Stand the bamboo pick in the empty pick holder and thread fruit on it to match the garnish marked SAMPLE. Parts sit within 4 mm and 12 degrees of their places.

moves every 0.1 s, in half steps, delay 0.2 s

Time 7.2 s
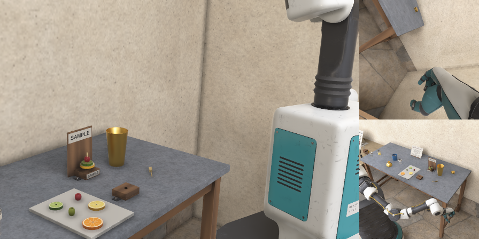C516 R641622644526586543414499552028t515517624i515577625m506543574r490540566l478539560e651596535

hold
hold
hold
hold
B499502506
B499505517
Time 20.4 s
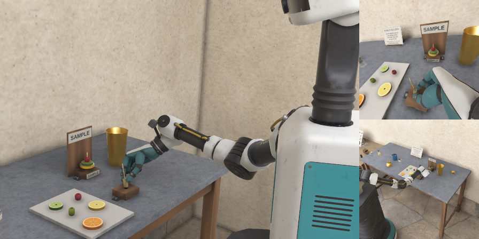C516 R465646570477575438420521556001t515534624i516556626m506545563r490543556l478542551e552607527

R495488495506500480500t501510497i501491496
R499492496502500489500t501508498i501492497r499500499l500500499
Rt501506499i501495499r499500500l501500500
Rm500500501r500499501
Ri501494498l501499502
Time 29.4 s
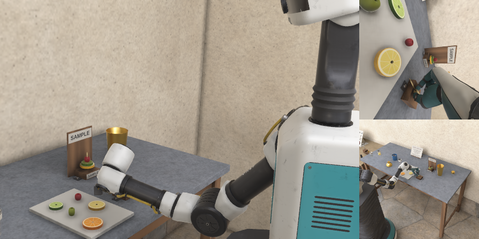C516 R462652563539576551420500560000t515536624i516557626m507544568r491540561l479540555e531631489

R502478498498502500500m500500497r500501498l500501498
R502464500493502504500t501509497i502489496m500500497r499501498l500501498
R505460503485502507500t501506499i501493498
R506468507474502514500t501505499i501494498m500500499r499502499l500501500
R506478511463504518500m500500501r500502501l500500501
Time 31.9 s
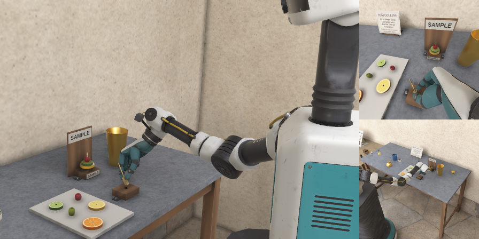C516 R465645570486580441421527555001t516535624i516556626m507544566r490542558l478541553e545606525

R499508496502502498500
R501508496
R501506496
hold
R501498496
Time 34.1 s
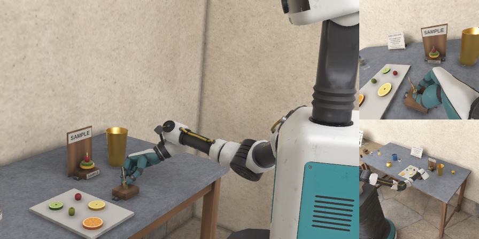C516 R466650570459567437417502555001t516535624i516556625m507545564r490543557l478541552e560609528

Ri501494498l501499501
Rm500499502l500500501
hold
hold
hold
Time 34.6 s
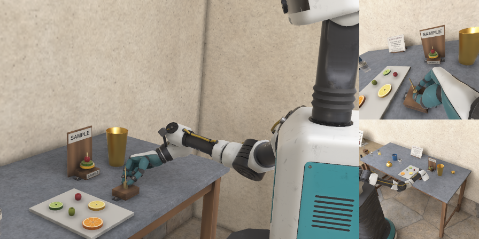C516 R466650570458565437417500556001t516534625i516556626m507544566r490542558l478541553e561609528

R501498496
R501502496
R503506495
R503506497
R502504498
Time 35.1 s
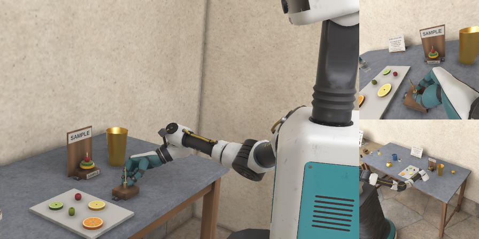C516 R466651570458565437417500556001t516534625i516556626m507544566r490542558l478541553e560609528

R502500498
hold
hold
Rt500507498i501496499r500500501l500500501
Rt500501500i500504501m499499505
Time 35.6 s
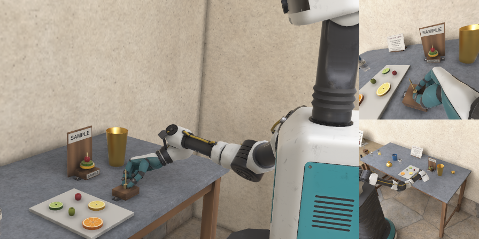C516 R466652570458565437417500556001t516534625i516556626m507544566r490542558l478541553e560609527

Rt499484503i500520503m499499523r500500502
Rt499467502i503533502m498523550l501500502
R501496496t499464500i505537499m498557552r500500502l500500502
Rt500473497i506528496m501556533r500497504l501498504
Rt500481496i505518496r500498504l500498504
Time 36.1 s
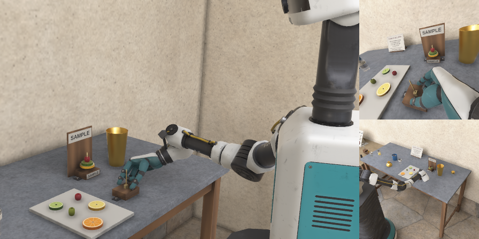C516 R466652570458565437417500556054t515507627i519588628m504563616r490542561l478541555e560609527

Rm501521500
Rr500500502l500500502
hold
R501490496t500506501i500493501m500492500
R501476496t500516501i500488501m500488500r500501501
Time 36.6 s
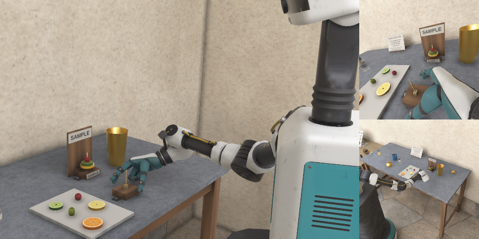C516 R466653570458565437417500556096t515488623i523606624m506606625r490540565l478539559e560609527

R500462492504498499500t500515501i500486501m500488500
R494456483511494496500t500511500i500489500m500489500
R485456468521488491500t500504500i500497500m500496500r500500499
R471464453532482487500t500502500i500497500m500496500r499500500
R462474439544478484500t500505500m500499500
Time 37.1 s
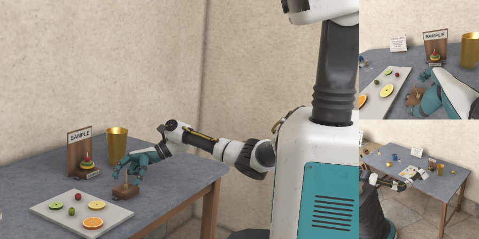C516 R464644567464573442414498551069t515505624i523590625m506590625r490540566l478539560e563608528

R456484430550476483500t500510500i500496500m500496500r500500498l501500498
R453492426553474480500t500503500i500499500m500498500r501500500l501500500
R453496424553472480500t500497500m500499500r500500501
R453498426553474480500t500494500m500501500l500500501
R459502433549476481500
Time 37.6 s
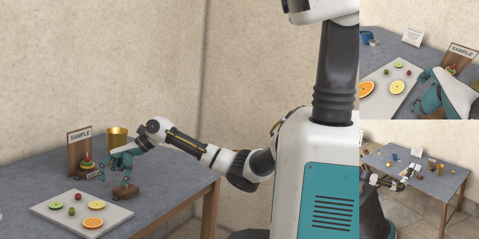C516 R455643552485594469405495531062t515510624i523587626m506587625r490540566l479539559e552618519

R467506442542480485500
R479512458530484489500
R488514474519490494500
R496508489
hold
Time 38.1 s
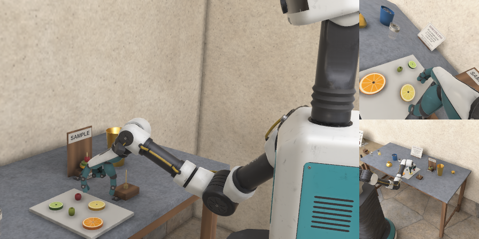C516 R448647541499600500401499515066t515506624i523587626m506587625r490540566l479539560e538626504

hold
hold
R500510490500500498500
R499524486
R499534486
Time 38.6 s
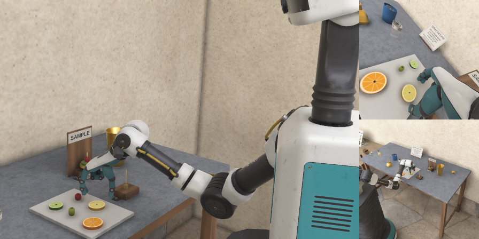C516 R447648540500600500401500514066t515506624i523587626m506587625r490540566l479539560e538626503

R500532492
R501524496
R502514498
hold
hold
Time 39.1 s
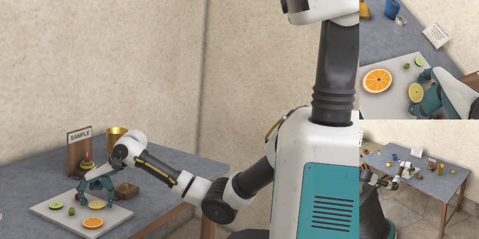C516 R447655539500600500401500514066t515506624i523587626m506587625r490540566l479539560e539628501

hold
Rt500512500i500489500m500488500
hold
Rt500511500i500489500m500488500
Rt500504500i500499500m500499500r500500499
Rt500508499i500499499m500499499r500500497l500500498
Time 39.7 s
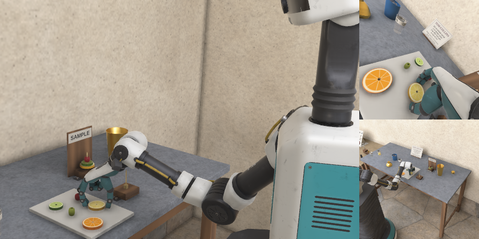C516 R447655539500600500401500514049t515514625i523578626m506577625r490540566l479539560e539629500

Rt501512498i500497499m500497499l501500497
Rr500500497
Rt501512499i500494500m500494499r500500497l501501497
Ri499493500r500500497
Rm500494499r500500497l500500498
Rr500501497l500500498
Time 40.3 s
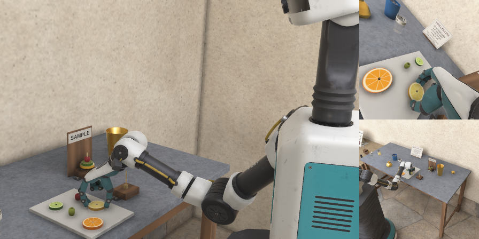C516 R447655539500600500401500514045t515517624i524577625m506577625r490540562l479540556e538628500

R502498498
R504486499500502500500t501512498r500501497l500501498
R505470503500504500500
R514450519502512500500
R526436537500520500500r500501499l500501498
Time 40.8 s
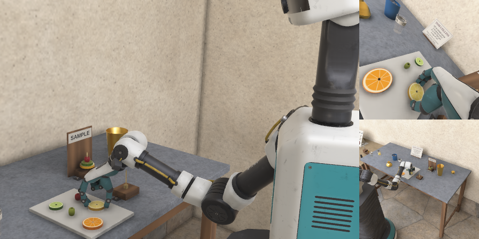C516 R447653539500600500401500516045t515517625i523577626m506576625r490541557l478541553e538628501

R538434555500528500500
R544438564500534500500
R545444568500538500500r500501499
R545446568500538500500
R545456566500536500500
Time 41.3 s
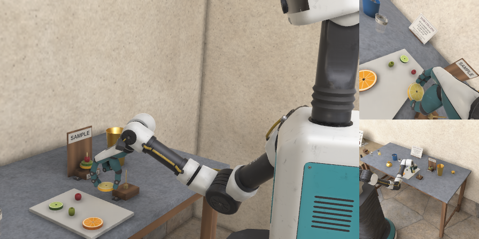C516 R456639553500600500408500540045t515517624i523577626m506576625r490542556l478542551e544623511

R543466565502534500500
R535486550502526500500
R523498532500516500500
R511502514500508500500
hold
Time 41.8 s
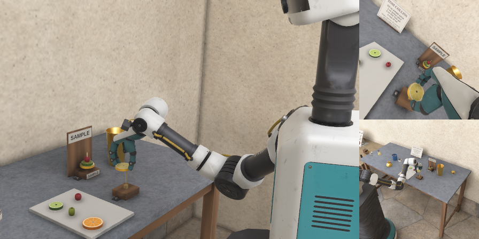C516 R465633568500600500421500561045t515517624i523577626m506576625r490543556l478542551e549618518

hold
hold
R502502498498500500500
R502508500496500501500
R504512499
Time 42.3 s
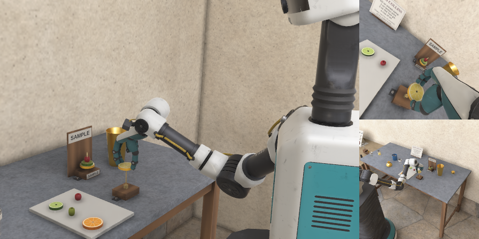C516 R465634568500600500422500562045t515517624i523577626m506576625r490543556l478542551e549618518

R502516498
R502526498
R502534498
R502544498
R501546496
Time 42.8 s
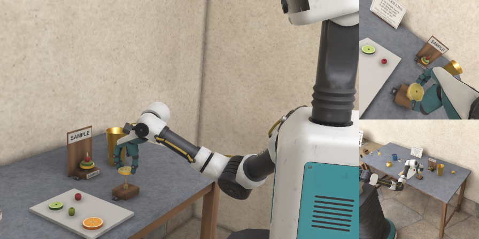C516 R466639569500600498422501562045t515517624i523577626m506576625r490543556l478542551e551620517

R501538496
R502524498
hold
R502500498
hold
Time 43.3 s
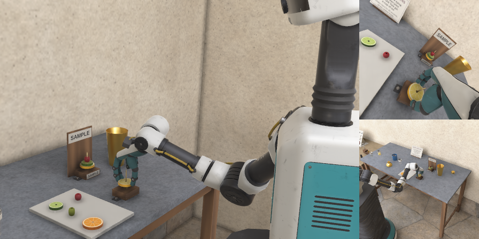C516 R466649568500600498422501562045t515517624i523577626m506576625r490543556l478542551e552622515

hold
Rt500506499i500497499m500497499
Rt500499500i500499500m500499500
Rt500498500i500502500m500502500
Rt500496500i500505500m500505500
Rt500492500i500511500m500510500r500499502l500499501
Ri500508500r500497503l501498505
Rm500505500r500498506l500499504
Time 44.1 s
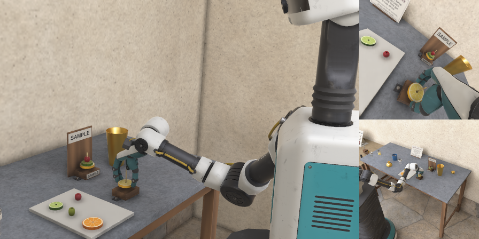C516 R466649568500600498422501562060t515510624i524585626m506584625r490542557l478541551e552622515

Rt500499500m500501500r500499504l501498504
Rr500500503l501499504
Rr500500502l501499504
R502486498r500500502
R502472498r500500502
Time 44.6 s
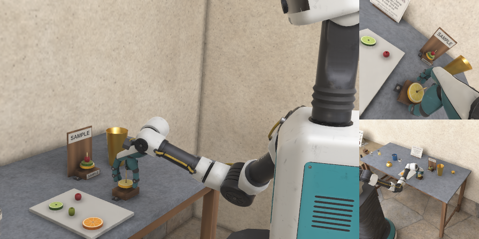C516 R466649568500600498422501562064t515507624i524587626m506586625r490540563l479539558e552622515

R500448498t500504500i500496500m500496500r500500503
R497426495l500500501
R484426485t501500500i500501500m501500500
R463454471t500505500i500499500m500498500r499500500l500501500
R439486456t500499500i500501500m500500501
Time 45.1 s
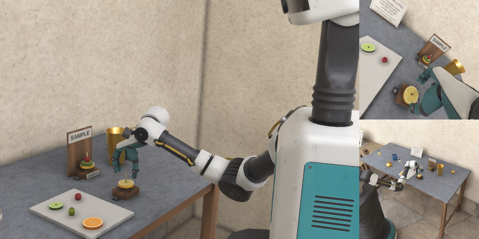C516 R463636567499600498422500562060t515510624i524585626m507584625r490540566l479539560e549619517

R420506443502500500500t500504500i500497500m500497500
R408514436t500508499i500495499m500495499r500500497l500500498
R404518433t500502500i500500499m500499500r501500500l500499500
R406518432t500497500i500501500
R408518434504500499500i500501500m500503500r500500502
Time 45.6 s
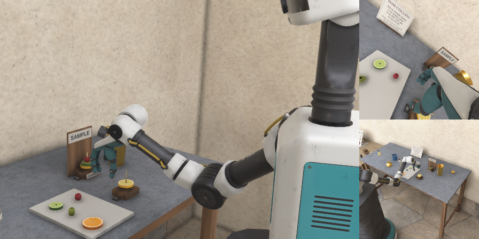C516 R444638554500600498422501562049t515516624i524581625m506580625r490540564l478539558e527620501

R408518434t500497500
R408520436
R425522447502500502500
R451522463
R477516480
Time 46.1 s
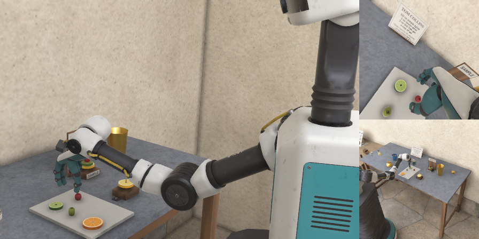C516 R422644539501600500422500562056t515512624i524582625m506583625r490540566l478539559e509612486

R492506491
hold
hold
hold
R498510492
R495524487
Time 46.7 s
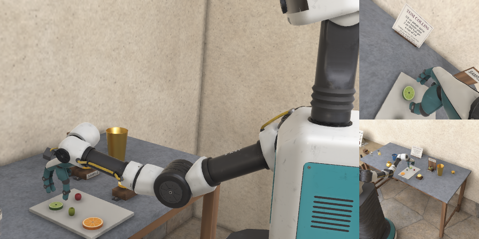C516 R418647537500600500422500562056t515512624i524582625m506583625r490540566l478539559e507610484

R496534489
R498532492
R501524496
R502514498
hold
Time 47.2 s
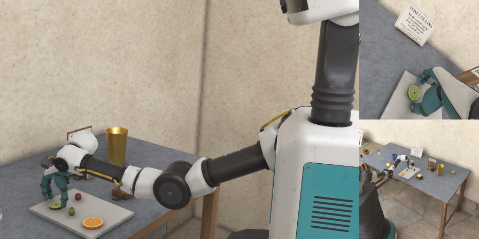C516 R417654535500600500422500562056t515512624i524582625m506583625r490540566l478539559e507611483

hold
hold
Rt500506500i500494500m500494500
Rt500512500i500488500m500488500
Ri500489500
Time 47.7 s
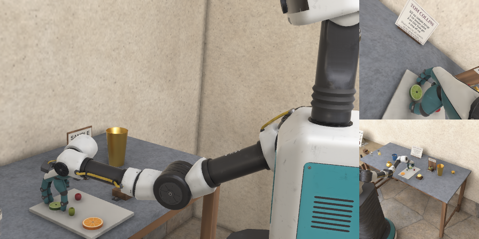C516 R417655535500600500422500562055t515512624i524581625m506582625r490540566l478539559e507610483

Rt500503500i500500501m499500500
Rt501507499i500499500m500499500r500501498l501501499
Rt501511498i500496499m500497499r500500497l501501497
Rt501512498i500494499m500494499
Ri499494499m500494499r500500497l501500497
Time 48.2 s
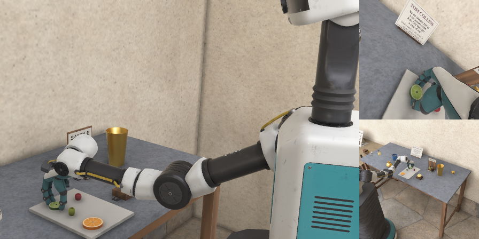C516 R417655535500600500422500562037t515521624i524573625m506573625r490540564l479539558e507610483

Rt500510498i499494499r500500497
Rt500511498i499494499l500500498
Rr500500497l500500498
hold
R503492497r500501497l500501498
R506478499
R516462507500506502500
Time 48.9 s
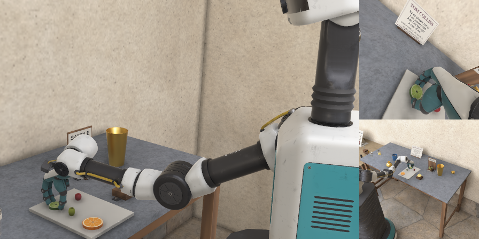C516 R417655535500600500422500562035t515522624i524572625m506572625r490540559l479540554e507610483

R535452521500516502500t501511498r500501498l500501499
R556452533500526500500
R571456544500532500500
R578462551500536500500r499502499l500501499
R581466552500538498500
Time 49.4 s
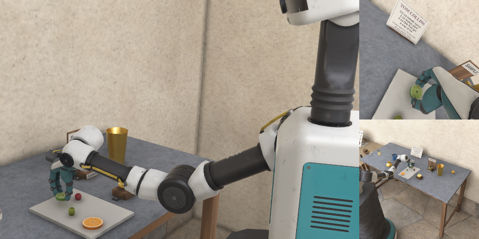C516 R427645542499600501432499574035t515522624i524571625m506572625r490542556l478541552e513616486

R581466552500538498500
R583466554500538498500
R583466552500536500500
R583464554500538500500
R581466552500536498500
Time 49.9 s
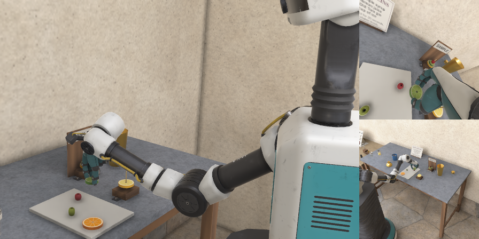C516 R445639554499600500457499590035t515522624i524571625m506572625r490543556l478542551e522620495

R578470551500536498500
R567480543500530498500
R549492528502522500500
R528502515500514500500
R513502503
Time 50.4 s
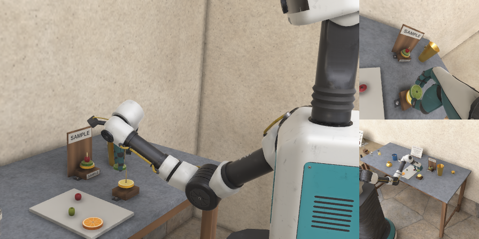C516 R464633567499600501486499599035t515522624i524571625m506572625r490543556l478542551e530620504

hold
R502496498502500498500
hold
hold
R502502498498498498500
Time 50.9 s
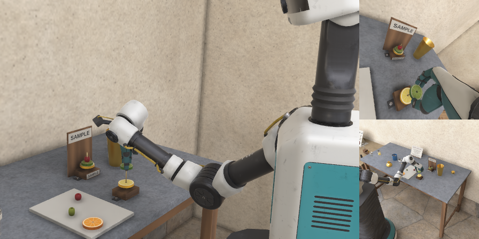C516 R466634568500600501489499599035t515522624i524571625m506572625r490543556l478542551e530620504

R500508498497498497500
R500512500497498497500
R502514498
R503522497
R502530498
